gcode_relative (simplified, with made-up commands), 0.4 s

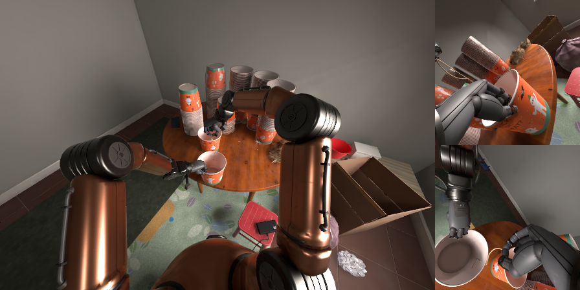R 573 -139 1039, -5 -8 -100, 61 78 -9, 0, tips 15 34 90, 16 43 91, 5 37 54, -9 36 48. L 498 -68 863, 11 -24 -96, -38 89 -27, 0, tips 13 -34 104, 18 -45 105, 3 -41 105, -11 -39 102. Camera 58 -22 1514, 67 -19 -71, -27 -96 0

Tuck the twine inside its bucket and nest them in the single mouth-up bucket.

T1 G91 G1 X-36.4 Y16.7 Z-2.7 A-1.8 B1.5 C8.8 S0.0
